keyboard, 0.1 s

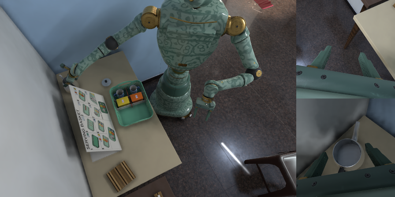R -600 1190 738, -64 77 8, 13 0 99, 93. L 338 1133 421, -19 77 -61, -96 -1 29, 68. Base. Camera 1310, 0 90 44, 100 0 0

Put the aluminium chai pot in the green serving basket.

R> f1
